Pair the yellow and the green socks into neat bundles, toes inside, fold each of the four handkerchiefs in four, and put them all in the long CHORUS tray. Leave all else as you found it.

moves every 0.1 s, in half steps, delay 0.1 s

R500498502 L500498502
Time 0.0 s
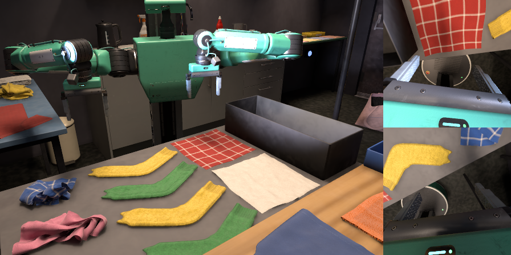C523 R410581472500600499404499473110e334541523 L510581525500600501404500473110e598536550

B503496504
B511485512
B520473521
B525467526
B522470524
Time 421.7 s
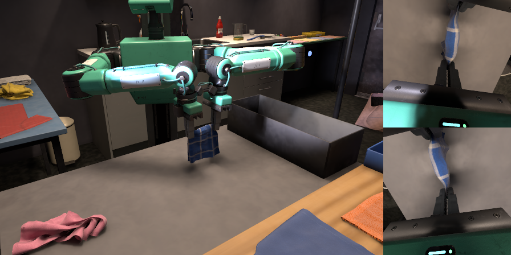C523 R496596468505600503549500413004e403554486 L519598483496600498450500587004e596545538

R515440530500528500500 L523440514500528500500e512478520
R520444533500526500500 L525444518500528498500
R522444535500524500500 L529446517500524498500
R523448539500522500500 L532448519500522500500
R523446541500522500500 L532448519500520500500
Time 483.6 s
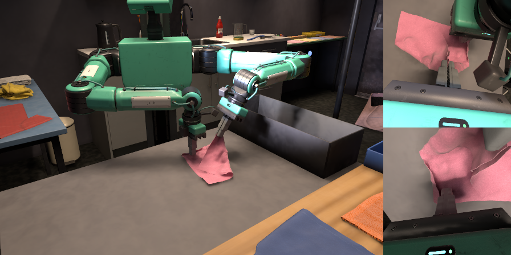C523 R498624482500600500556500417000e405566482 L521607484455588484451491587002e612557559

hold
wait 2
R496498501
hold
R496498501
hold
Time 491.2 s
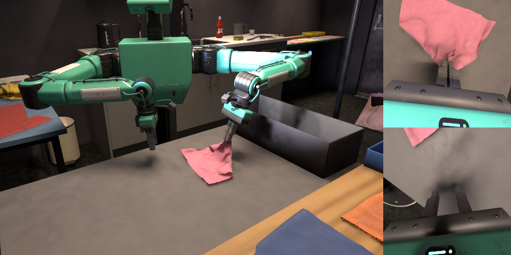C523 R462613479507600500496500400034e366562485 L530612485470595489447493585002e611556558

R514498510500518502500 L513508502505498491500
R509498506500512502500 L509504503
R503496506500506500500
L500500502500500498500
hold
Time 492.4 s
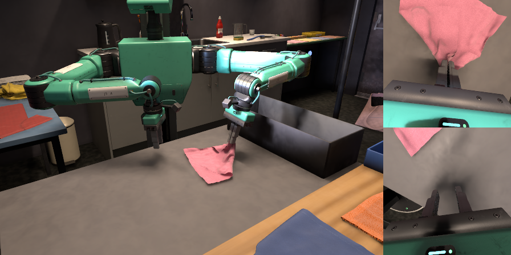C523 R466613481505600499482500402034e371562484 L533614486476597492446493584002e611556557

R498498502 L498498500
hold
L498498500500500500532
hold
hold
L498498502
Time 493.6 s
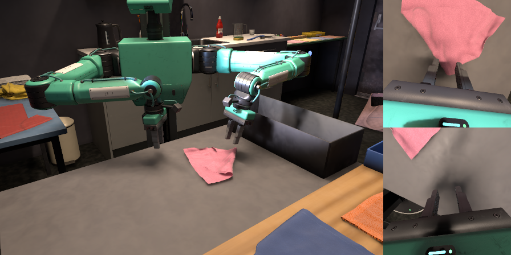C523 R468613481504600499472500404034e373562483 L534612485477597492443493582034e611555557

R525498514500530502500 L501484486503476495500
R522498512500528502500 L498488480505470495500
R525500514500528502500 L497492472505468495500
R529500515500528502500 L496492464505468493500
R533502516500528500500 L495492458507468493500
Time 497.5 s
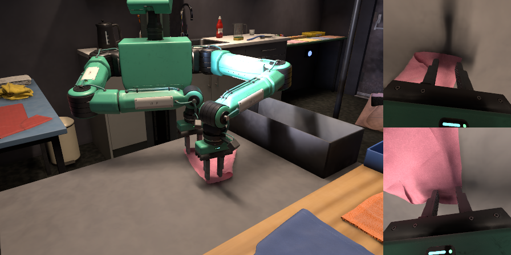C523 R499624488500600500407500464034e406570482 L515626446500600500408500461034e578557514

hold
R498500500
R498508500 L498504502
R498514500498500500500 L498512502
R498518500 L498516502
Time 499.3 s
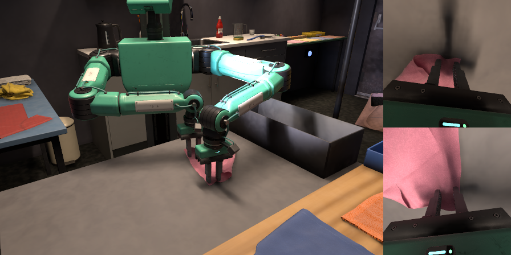C523 R498628488500600499407500464024e406572483 L515630446500600500408500461024e577559514

R498504502500500500492 L500504502500500500492
R498504502500500498493 L500504502500500500493
L500504502500500500495
hold
R498504502500500500495
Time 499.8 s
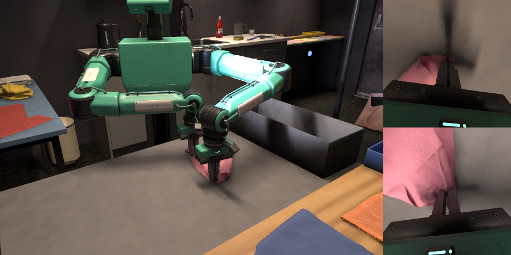C523 R498628488500600499407500464007e406572483 L515630446500600500408500461002e578559514

hold
L500506502
hold
R498506502
L500504502
hold
R498504502 L500506502
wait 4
R498488500502498500500 L500486502
R498468500 L500466502
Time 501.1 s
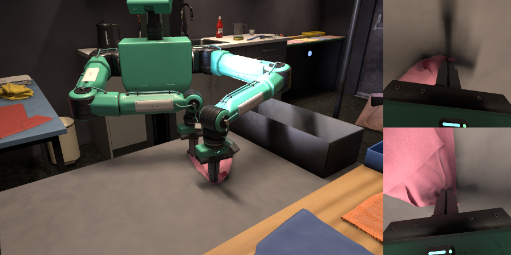C523 R499627488500600499407500464002e406572483 L515630446500600500408500461002e578559514

R496442499502496500500 L500438500500498500500
R492424499500494500500 L500422502
R489416498500494502500 L500414502500496500500e500460502
R491416495502494502500 L500416502502496500500e496458499
R488420492502494500500 L498418500502496500500
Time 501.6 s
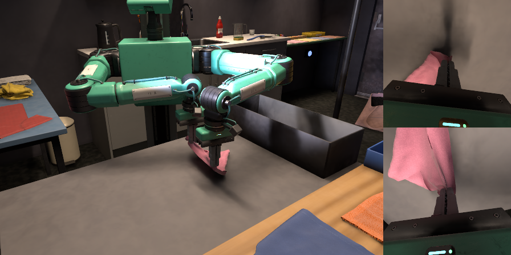C523 R497609487500600501409500460002e405562482 L516611446500600500409500458002e579550515

R484420491500494500500 L493418497500494500500
R480422489500492500500 L489420494500494500500
R477420486500490500500 L487420494500494500500
R473424483500490500500e480456500 L482424491500492500500e473464486
R470426481500492500500e474440501 L480426489500492498500e469462487
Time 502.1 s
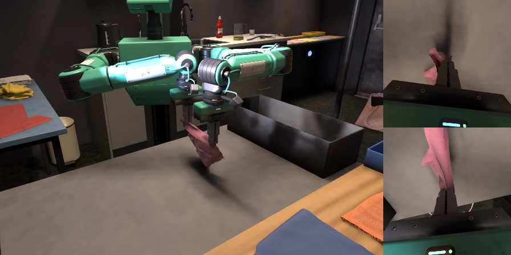C523 R493591484500600501411500454002e402554481 L514592444500600500411500454002e576543514

R463430476500492500500e466432504 L475430486500492498500e465466484
R456436471500492500500e462448505 L469434483500492500500e460470481
R449444466500492500500e458458505 L461442476500492500500
R447452465500492500500e451454509 L456452471500494500500
R447460467500494500500e453462508 L454460472500494500500
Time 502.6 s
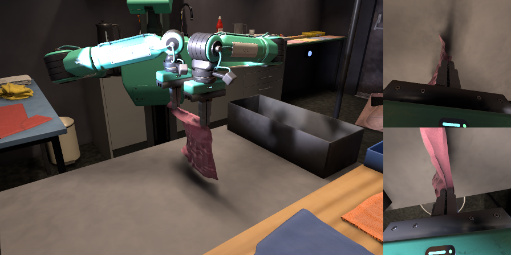C523 R481573476500600501415500447002e391537483 L505575438500600501415501447002e564533509

R452470470500496500500e460482505 L457470475
R461482476500496500500 L466480480498496500500
R473488483 L475488486
R486494492 L489494494500498500500
R496496499
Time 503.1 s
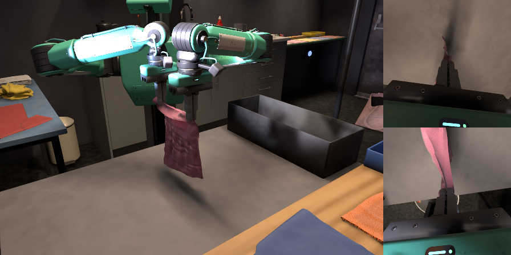C523 R472569470500600501417501444002e383534484 L498570433500600500417500445002e556531505

L500498502
hold
hold
hold
R500500502
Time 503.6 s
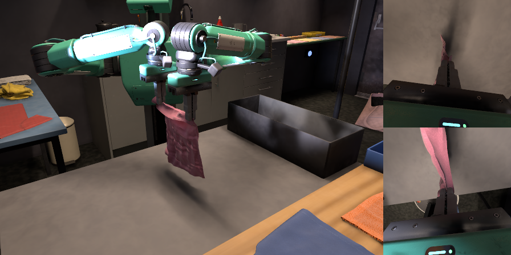C523 R472569470500600501417501444002e383534484 L498570433500600501417500445002e555530505

hold
hold
hold
hold
hold
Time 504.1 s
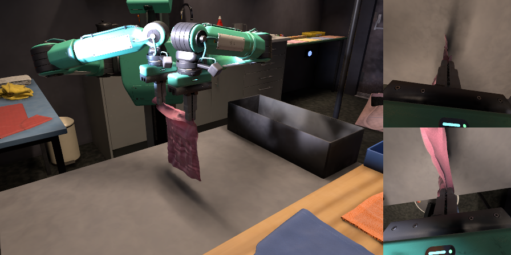C523 R472569470500600501417501444002e383534484 L498570433500600501417500445002e555530505

hold
hold
hold
hold
hold
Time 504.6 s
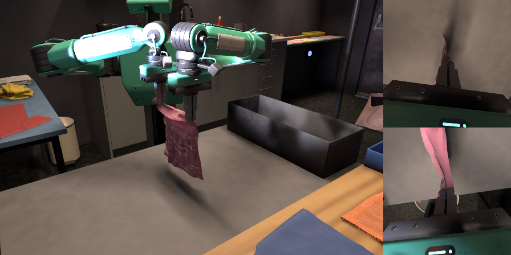C523 R472569470500600501417501444002e383534484 L498570433500600501417500445002e555530505

hold
hold
hold
hold
hold
R491498497 L491498495
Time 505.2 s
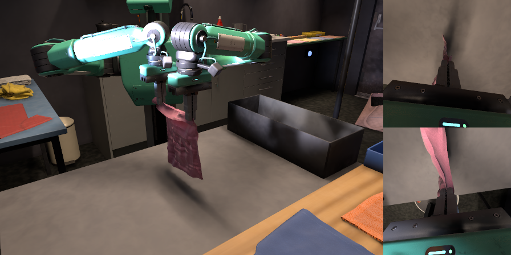C523 R472569470500600501417501444002e383534484 L498570433500600501417500445002e555530505

R480500489 L479500487
R466502482498498500500 L466502480
R462506478 L461506476498500500500
R471514485496500501500 L469516483496498503500
R487524494495500505500 L487526494495498505500
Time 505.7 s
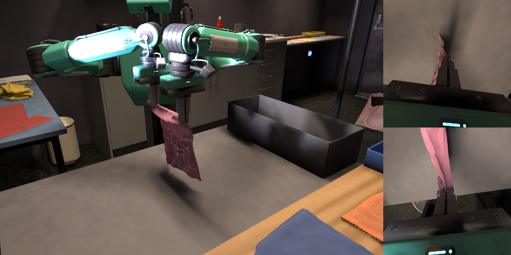C523 R467569466500600500417500444002e378535484 L492571429500600501417500445002e548531502

R508530509493500507500 L509530506495500505500
R524532520495500507500 L525530518495500507500
R533532525495500507500 L530532523495500507500
R533530527495500507500 L533530525495500507500
R533528527497500505500e538502497 L533528527495500507500e554518521
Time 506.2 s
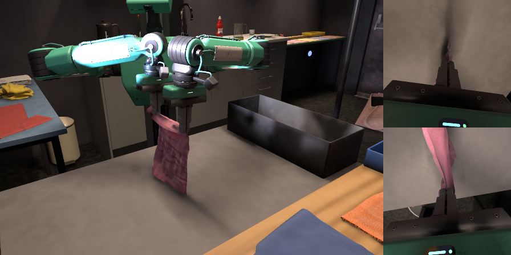C523 R469577468495600496417493444002e381538483 L494579431495600496417494444002e556536504

R535526526497500505500 L535526526495500507500e553516523
R535526526497500505500 L535524526497500505500
R535526528497500505500 L537524526497500505500
R533526527496500503500 L535526526
R535524528496498503500 L535524526499500504500
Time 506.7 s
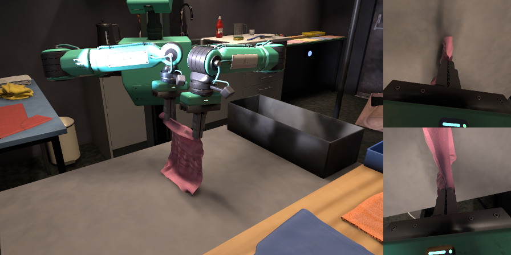C523 R478585474490599493418488445002e391538483 L503586437490599493418488445002e570541510

R535524526496500503500 L535524526499500504500
R535524526498500502500 L535524526
R535524528498500502500 L535524526498500502500
R533524529 L535524526
R533524529498500502500 L535524528498500502500e536514530
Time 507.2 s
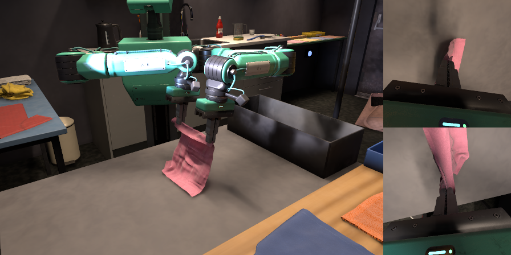C523 R488592481487599491418484445002e402541482 L513593443487599491418484445002e582546518

R535524526 L535524528e534512531
R535522528498500502500 L535522526498500502500e534514533
R535522528 L537522526e532512533
R535522528498500500500 L535522526498500502500
R535524528498500500500 L535522528
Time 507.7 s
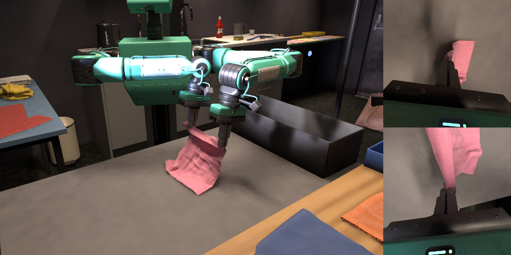C523 R499599488485598490419482445002e416544484 L524601450485598490418482445002e593550528

R535522528498500502500e547504512 L535522528498500500500
R535522528498500502500e545506512 L537522526498500500500
R535520526 L537522526498500502500
R535524528 L537522528
R535524528 L537522528
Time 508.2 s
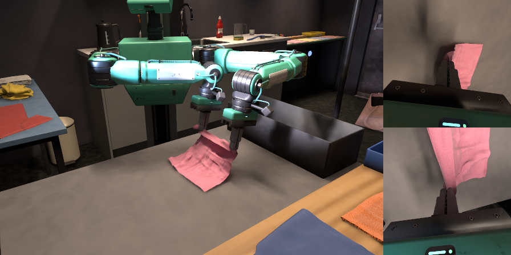C523 R508605494483598489419480445002e425546486 L533606456483598489419480446002e599552536

R535522528 L537522528502500498500
R535522528502500498500 L537524528
R535522528501500496500 L533524527501500496500
R526516520505500491500 L524516520505500491500
R512508510508500488500 L512506510508500488500
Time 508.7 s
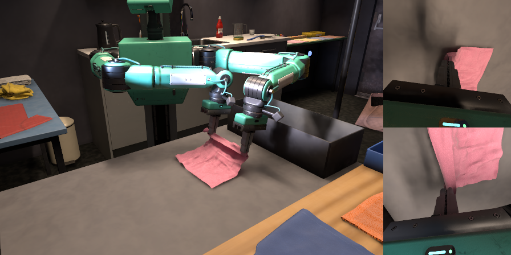C523 R518611501484598489419481445002e435551490 L543613463484598489418481445002e605555545

R487494494510500486500 L489494494510500486500
R471486483511500484500 L471486483511500484500
R461486476511500482500 L459484477511500482500
R459492477513500481500 L459490477511500482500
R464496478511500484500e433518479 L464496478511498484500e453484441
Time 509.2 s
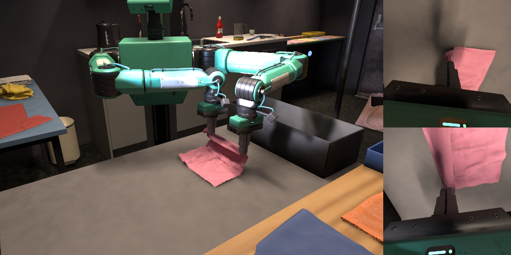C523 R515611499497600497417496444002e424554486 L540612461497600498417496445002e599553535

R470500481510500488500e443512486 L468500481510500486500
R477500486506500491500e458514491 L475500486506500489500
R482500491505500493500e473516495 L482500491503500493500
Re483506497 L491498495501500496500
L496500501
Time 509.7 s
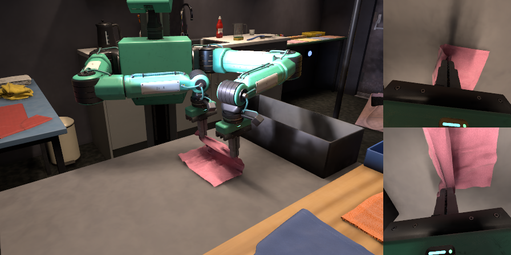C523 R507611494509599505418510444002e410558482 L533612456508600505418510444002e589550524

L498498502500500500500
hold
hold
hold
L498498500
R496498499
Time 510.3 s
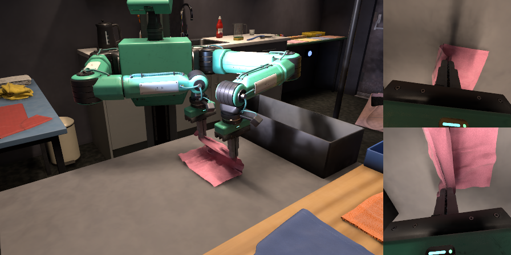C523 R507611494508599505418510444002e410558482 L532613456509599505418510444002e589551524

hold
hold
hold
R493500497 L491498495
R484504491 L484502491
R475508482 L475506484
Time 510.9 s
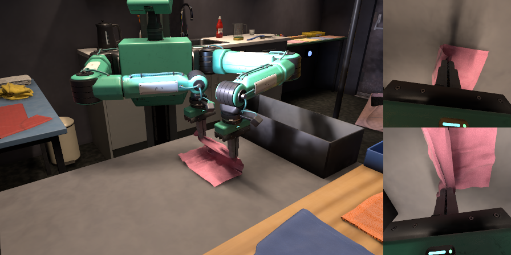C523 R506611493508600505418510444002e409558482 L532613456509599505417510444002e587551522

R471512477 L472510479498500502500
R469516475498500502500 L470514477
R470518479 L470518479497500505500
R472520479497502505500 L472520481497500505500
R474524480495500507500 L474522480495500505500
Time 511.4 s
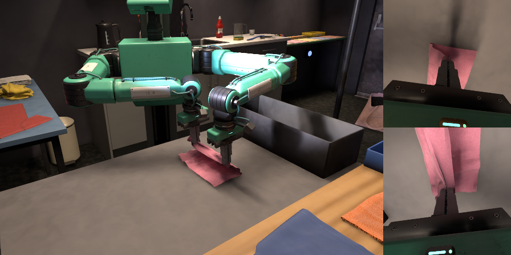C523 R500615488507600505418509444002e403560481 L525616451507600505417508444002e583553518

R477530484493500507500 L479528483495500507500e488512490
R484532489495500507500 L484532489493500507500
R493530497495500505500 L495530497495500505500
R503526506497500505500 L505528503496500503500
R508516509 L510518508498500502500
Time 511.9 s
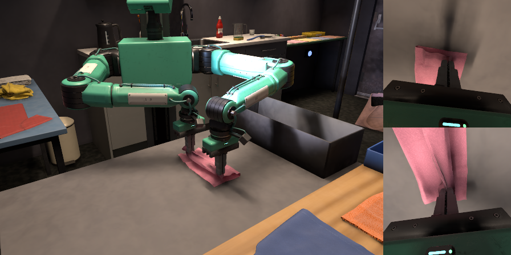C523 R496622484502600501417502444002e402562481 L521624447501600500417501444002e581557516

R509508506 L508508509
R505502505
L500498502
hold
hold
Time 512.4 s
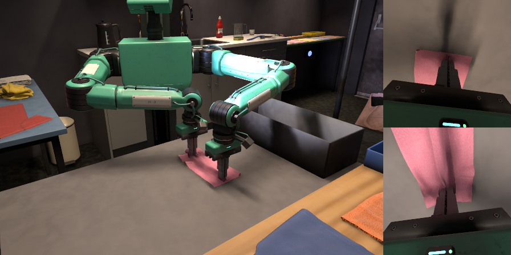C523 R497625485500600500417500444002e405563482 L523627448500600500417500444002e583558518

L498498502500500500532
hold
hold
hold
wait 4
R498498500503500493500 L502482498500504500500
